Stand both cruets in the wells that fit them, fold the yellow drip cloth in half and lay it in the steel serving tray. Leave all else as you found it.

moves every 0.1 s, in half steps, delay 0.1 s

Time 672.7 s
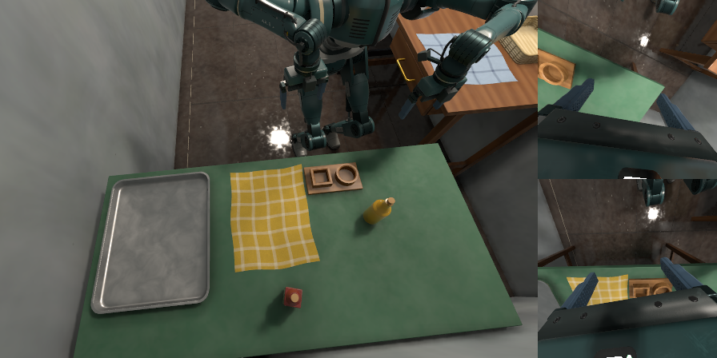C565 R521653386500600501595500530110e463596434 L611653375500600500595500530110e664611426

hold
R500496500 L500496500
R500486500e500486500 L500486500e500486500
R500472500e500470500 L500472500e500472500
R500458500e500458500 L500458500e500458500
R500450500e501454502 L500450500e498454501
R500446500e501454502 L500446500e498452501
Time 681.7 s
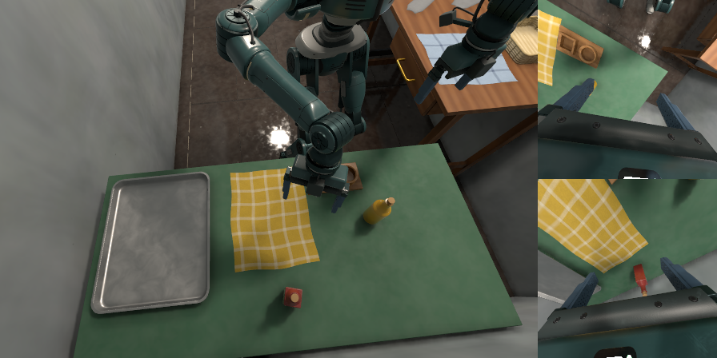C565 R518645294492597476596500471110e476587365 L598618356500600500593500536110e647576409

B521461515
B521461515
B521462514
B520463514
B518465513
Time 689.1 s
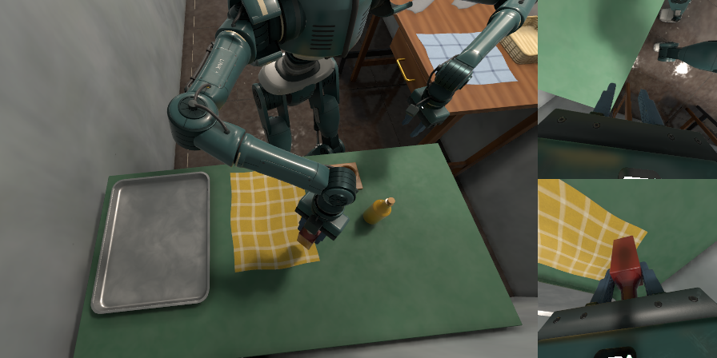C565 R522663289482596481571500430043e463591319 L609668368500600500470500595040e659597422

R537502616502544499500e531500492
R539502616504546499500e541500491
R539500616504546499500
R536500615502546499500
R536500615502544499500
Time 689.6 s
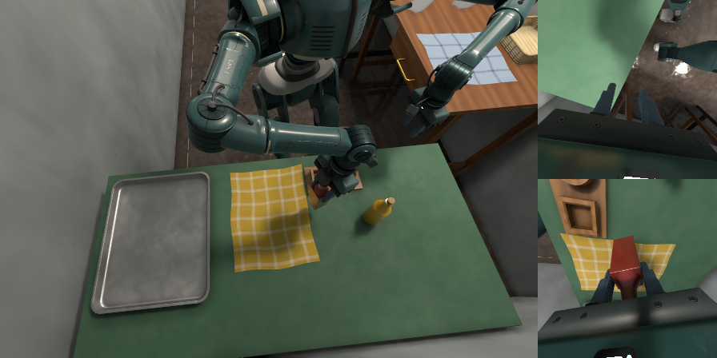C565 R531663318476597490538500407043e473591317 L609668368500600500470500595040e659597423

R534502605502540499500
R526506582502532499500
R515514550502520499500
R508516521502510499500
R504512507
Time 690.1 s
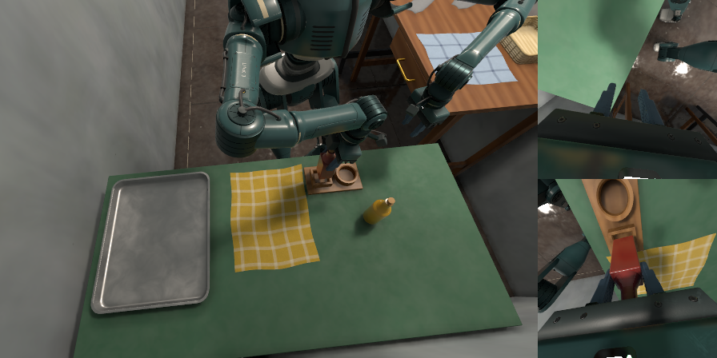C565 R537665339474597498511500401044e483594316 L609668369500600500470500595040e659597423

R501506502
R500504500
hold
hold
hold
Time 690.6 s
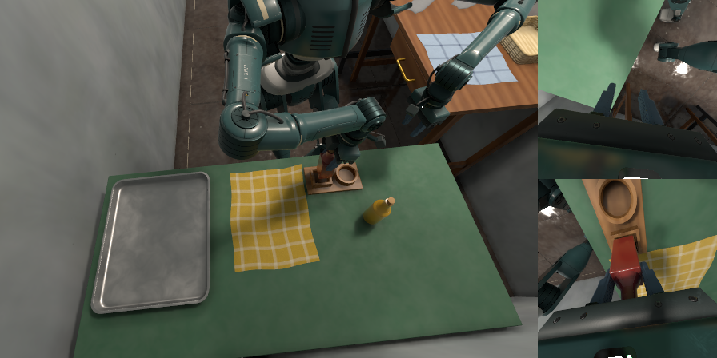C565 R537667339474597498510501401044e483595316 L609668368500600500470500595040e659597423

R495506495500498500500
R489514490
R490522492500498500500
R497526497
R500526500
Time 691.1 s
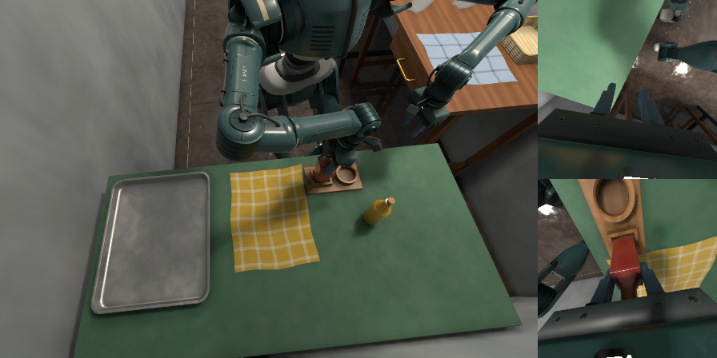C565 R536672338474597498511501401044e482597316 L609668368500600500470500595040e659597423

R500526500
R500524500
R500520500
R502510499
hold
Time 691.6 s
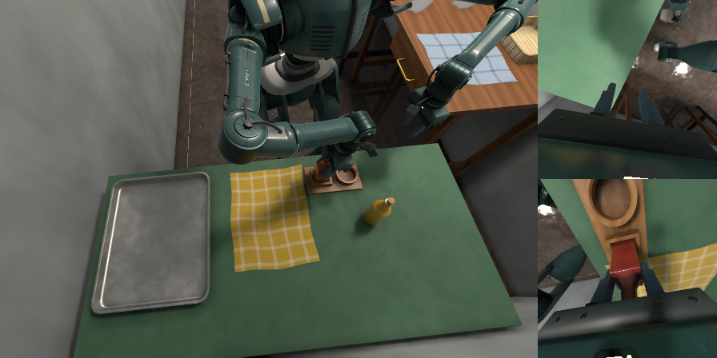C565 R536677338474597498512501401044e483600316 L609668368500600500470500595040e659597423

R500502500
hold
R500498500500500500500
hold
hold
hold
R500500500500500500520
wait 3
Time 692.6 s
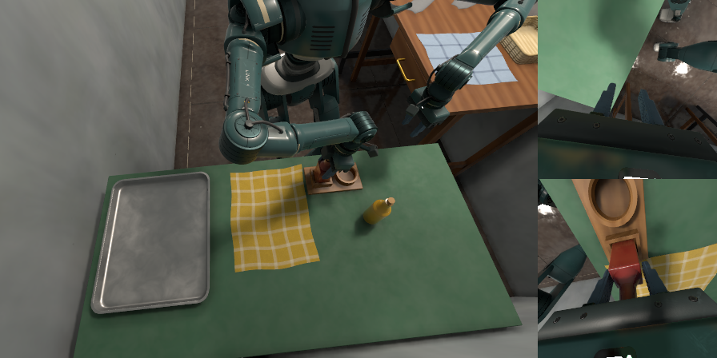C565 R536677338474597498512501401059e483600316 L609668369500600500470500595040e659597423

hold
R502490501 L503492495498500499500
R507476502499500498500 L507482488495500497500
R515446502 L514464476488500493500
R521420503 L519450464481498491500
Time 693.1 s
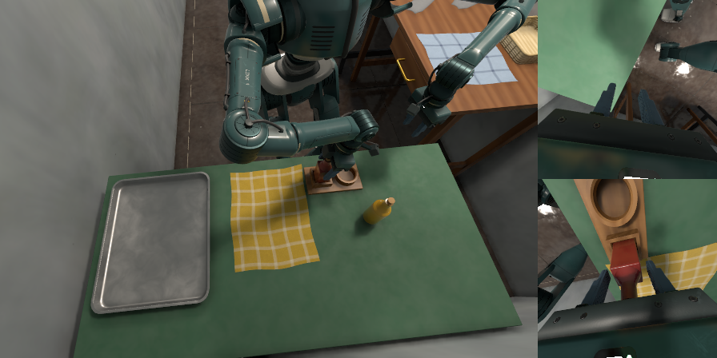C565 R537674338475597498512501401063e483598316 L610665367502600497470503595040e659596423

R526404504 L524440457476498488500
R526402504 L525438454476500488500
R521422503 L519448464481500491500
R513450503 L512466476488500493500
R507474502 L505484488
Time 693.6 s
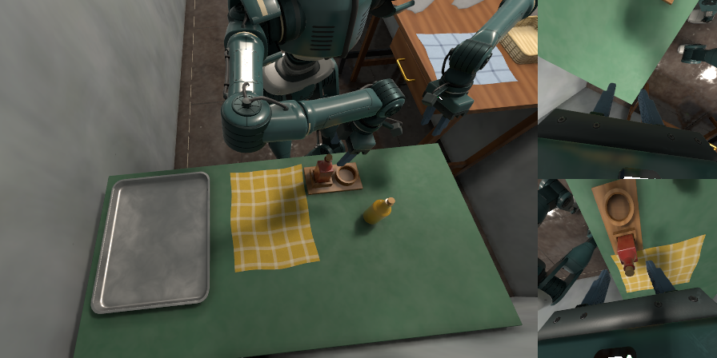C565 R543652339475597497512500401063e486588316 L615651357511597479471523593040e659591424

hold
hold
L500500500
hold
B500497496
B498492488
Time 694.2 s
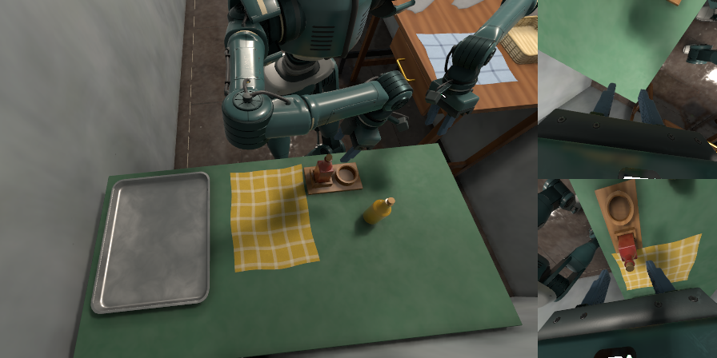C565 R543649339474597497511500401063e486587316 L615650356512597478471525593040e659590424

B497485477
B495478467
R498500499 B494472458
B493469453
B493466448
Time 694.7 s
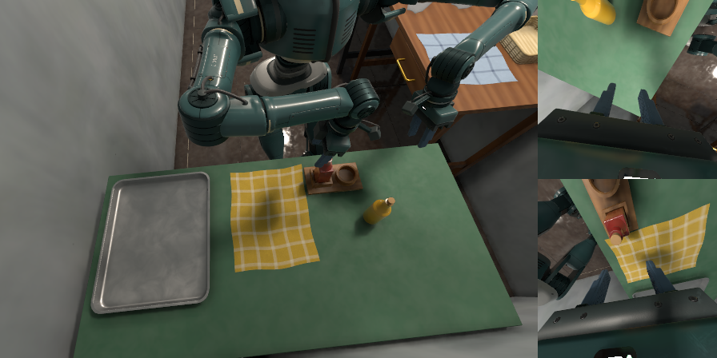C565 R519649335474597501499500400063e461587320 L594650342509597476483525595040e645590405

B492465446
B492465447
B493467449
B494470455
B495475462
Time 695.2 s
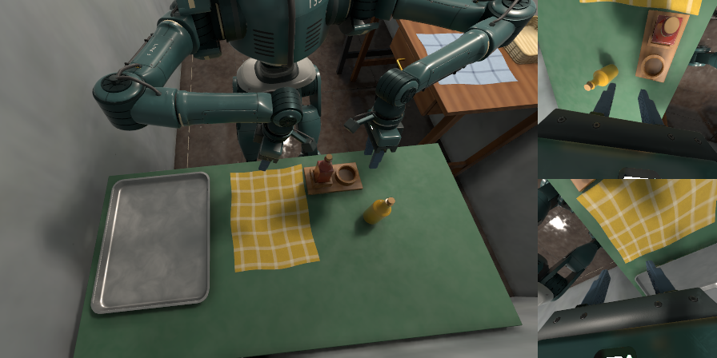C565 R484649334475597505480500402063e423587330 L558650328505597475501525597040e620590379

B496481470
B497487479
B499494490
hold
hold
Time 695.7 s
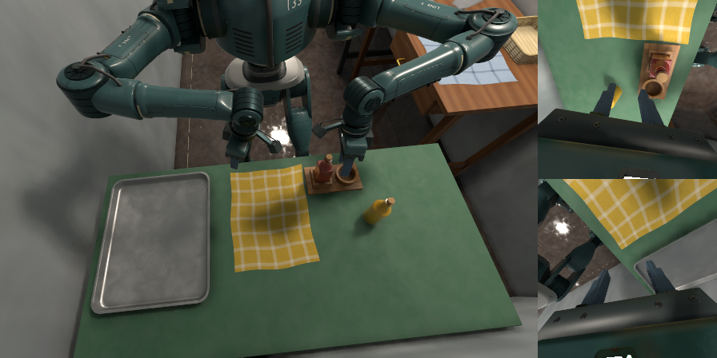C565 R472649335476597507474500403063e411587336 L546650324503597475507525597040e611590372

hold
hold
L513502493502500499540
L531508484506502500540
L556514471513504501540
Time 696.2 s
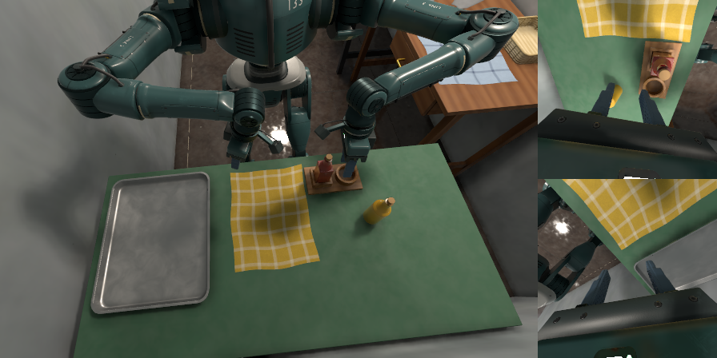C565 R472649335475597507474500403063e411587335 L549651323503597477508523597053e612591373

L576518459517506502500
L589520452521506503500
L594520450521506501500
L587518452519506501500
L572516460515506500500
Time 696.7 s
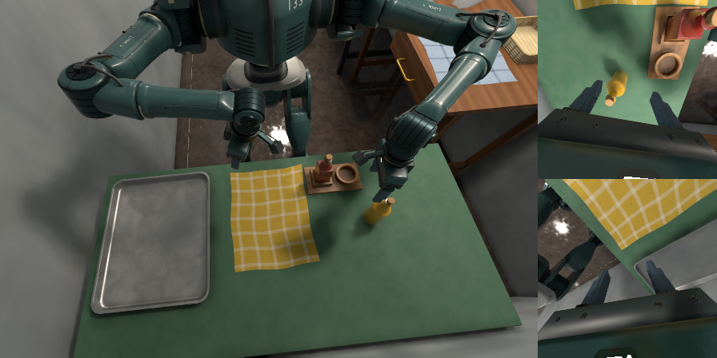C565 R472649335475597507474500403063e411587335 L571656311500600494513506599084e614594375

L551510472510504499500
L531506486506502498500
L516504492
L507502494502500499500
hold
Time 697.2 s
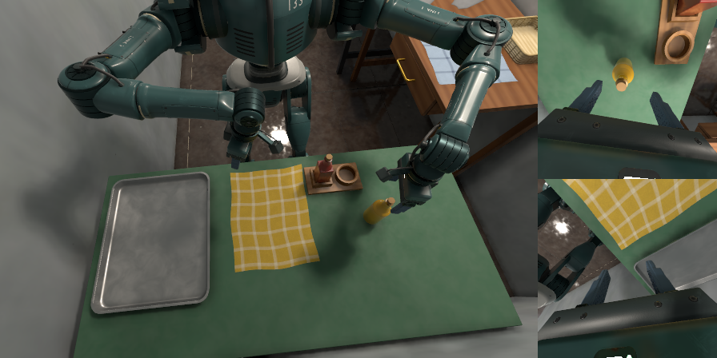C565 R472649335475597507474500403063e411587335 L579657306500600500515500599084e612595373

hold
hold
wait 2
L502500499
L502500501
hold
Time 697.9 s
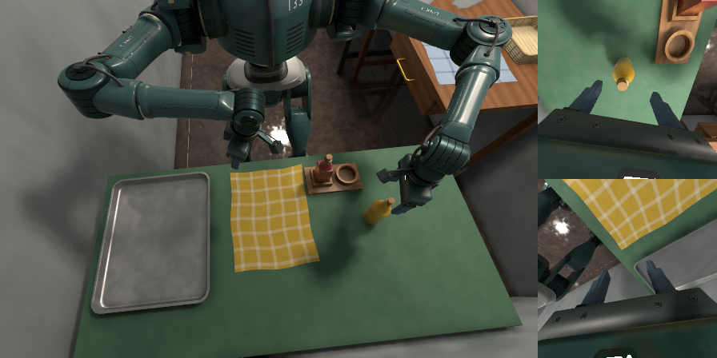C565 R472649335475597507474500403063e411587335 L579657306500600500515500599084e612595373

hold
hold
L499514496
L499532490
L499562488498502501500
L499584488e488528485
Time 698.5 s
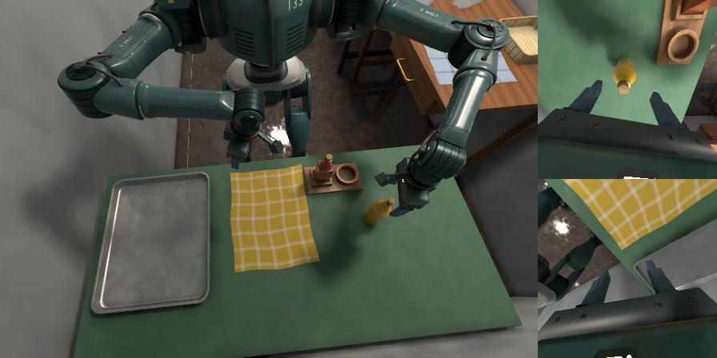C565 R472649335475597507474500403063e411587335 L579664305500600500515500599084e611598372

L498584492e488528487
L499566496e492524492
L500544500e494518493
L500524500
L500512500
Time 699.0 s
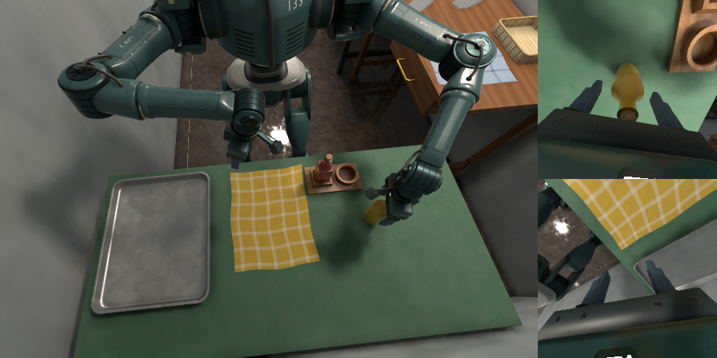C565 R472649335475597507474500403063e411587335 L579679304500600500515500599084e609603369

L500506500
hold
hold
hold
L500500500501500502460
hold
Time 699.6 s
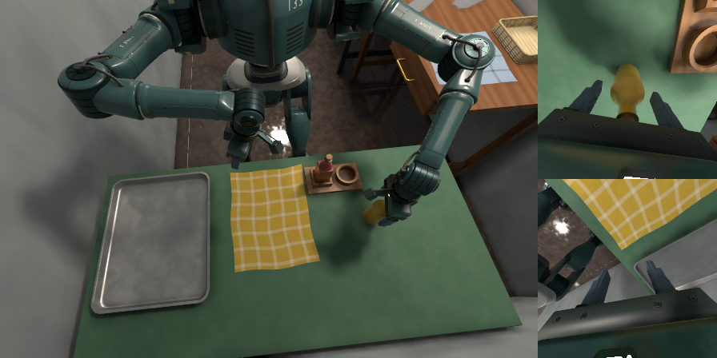C565 R472649335475597507474500403063e411587335 L578680304500600499516501599083e609603369

hold
hold
hold
hold
hold
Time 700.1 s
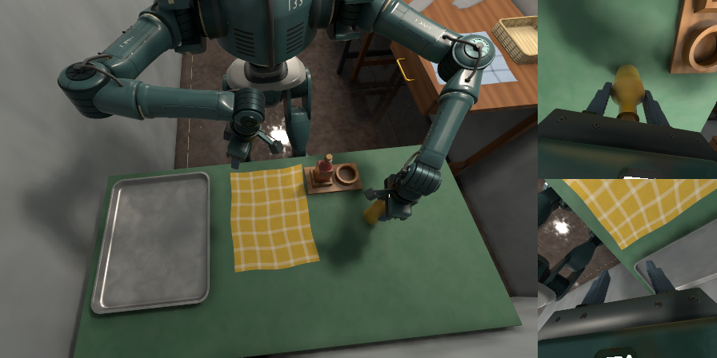C565 R472649335475597507474500403063e411587335 L579680304499600499516501599053e609603369

hold
L500492500
L500480500
L499456502
L496430507
L486424524
L471440553
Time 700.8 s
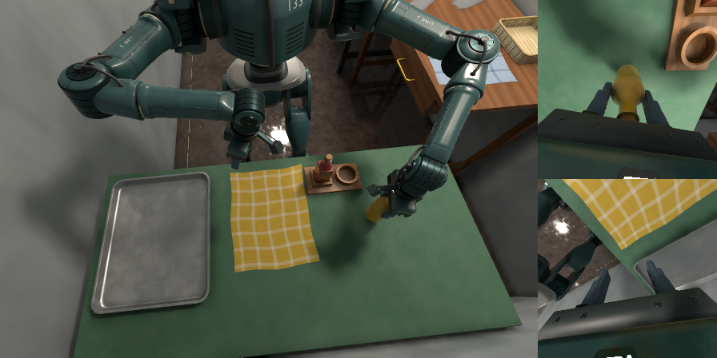C565 R472649335475597507474500403063e411587335 L578670305499600499516501599053e612598372

L459464579502500499500
L454484591
L450494594
L448498594
L453500587e509496520
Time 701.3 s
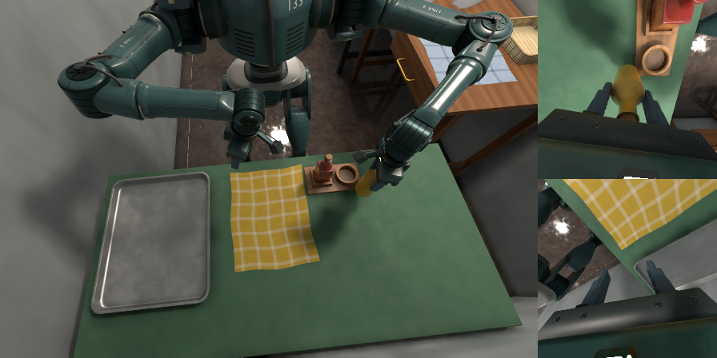C565 R472649335475597507474500403063e411587335 L567663326500600499516501599053e618597381

L460504575e505496513
L472508553
L485514531502500501500
L493514512
L497510503
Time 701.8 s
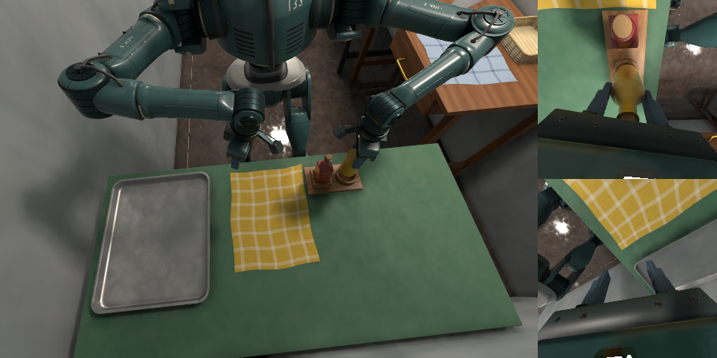C565 R472649335475597507474500403063e411587335 L560665340500600501515500599053e619597384

L498504501
L500502500
hold
hold
hold
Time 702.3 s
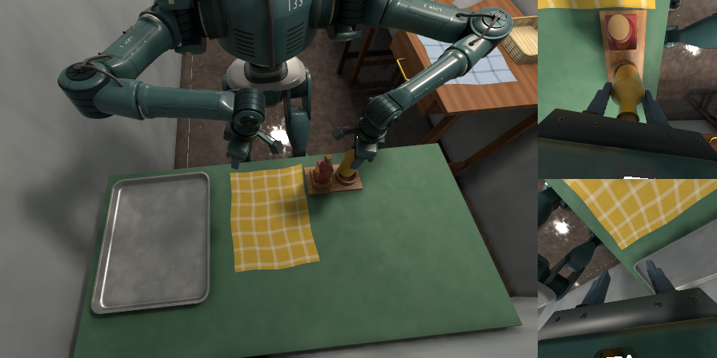C565 R472649335475597507474500403063e411587335 L559667341499600501515499599053e619597384

L507506496
L512516491
L511522493
L505524497
L500526500
L500526500
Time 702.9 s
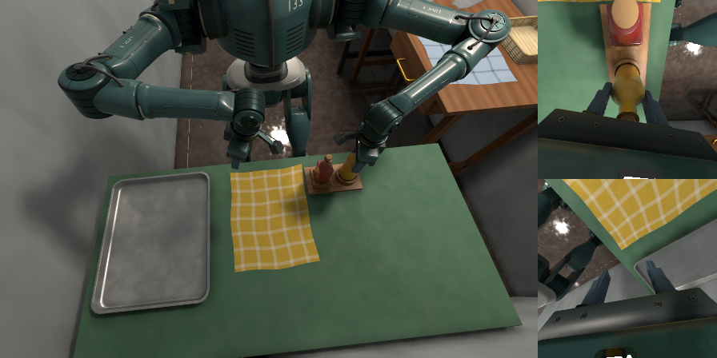C565 R472649335475597507474500403063e411587335 L561672339499600501515499599053e619600383

L499524498
L500520500
L500512500
hold
hold
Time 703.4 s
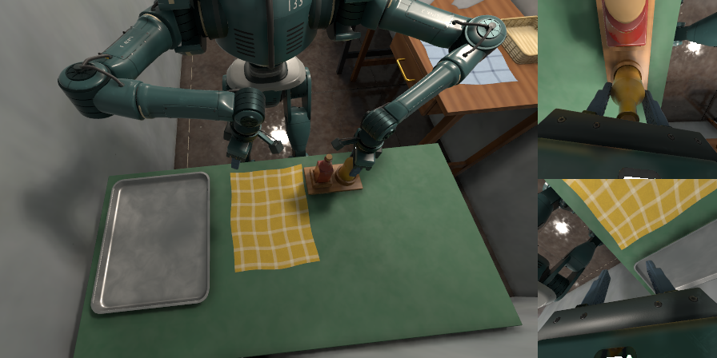C565 R472649335475597507474500403063e411587335 L561676339500600501515500599053e619601383

hold
L500498500
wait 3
L500500500500500500521
hold
hold
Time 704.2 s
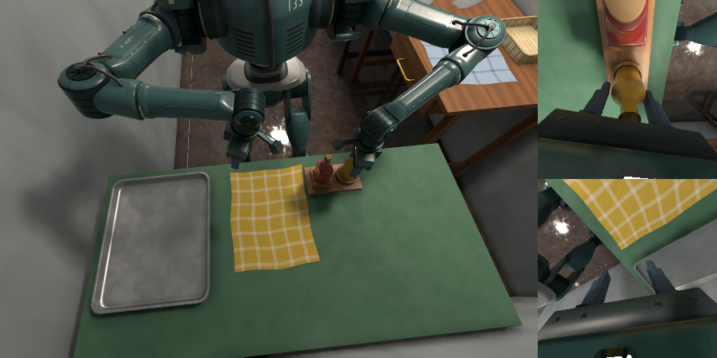C565 R472649335475597507474500403063e411587335 L561676339499600501515499599067e619601383

hold
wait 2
R500502500500500500476 L500496500
R499508502499498498500 L500484500
R497516503499496498500 L500462500
R495524503499492496500 L502432499
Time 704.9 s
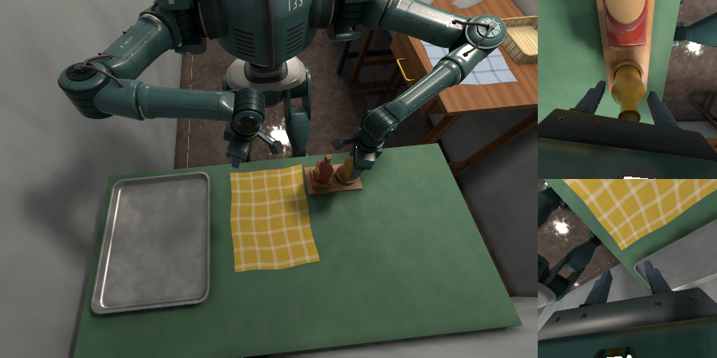C565 R472651336476597507475500403047e411588336 L561674339499600501515499599074e619600383

R493532504500490494500 L498408499
R490544509500486492500 L490398501
R486554510500484492500 L470408506500498500466
R486560510499482490500 L436440515500496500500e478468462
R486560510499482490500 L406474521500494500500
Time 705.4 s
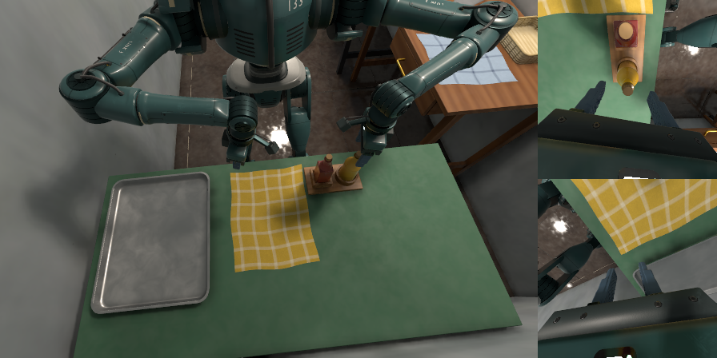C565 R470661338481598504486502401039e405595337 L557651340499600500514500599065e618592381

R484562510499482490500 L395496524501492498500
R484562510497480490500 L389504525502492499500
R485562512497480490500 L389508527500494500500
R485562512499480490500 L393516526500494500500e420494424
R487560512499482490500 L401532524500492500500
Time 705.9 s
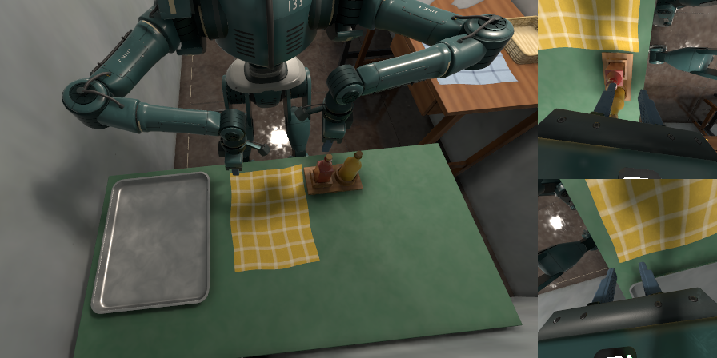C565 R466678341490600501504501400039e398604341 L529651347500600500509500600040e600590361

R486556510499484490500 L418556517501492502500
R488548509500486492500e481514513 L449584511499492502500
R491536506498488494500e486510510 L479602506498492501500
R495526503498492494500 L495612503498494501500
R495520505501494496500 L500608500500494500500
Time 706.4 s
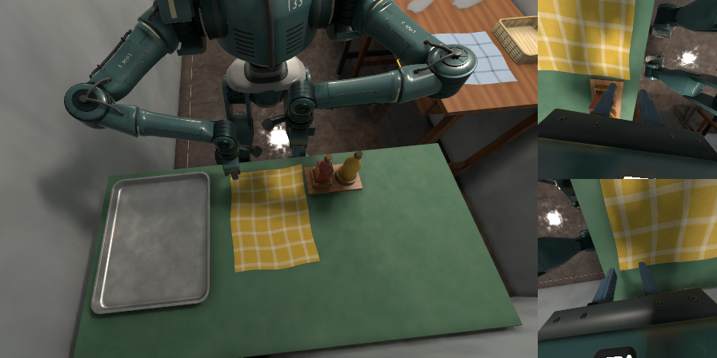C565 R463690343498600500517500401039e394609344 L515670350501600500501500600040e587601352

R497514503499496498500 L502600499500494500500
R498508501 L502582499
R500506500500498500500 L502558499499498502500
L500534500499498502500
R498502501 L500516500500498500500
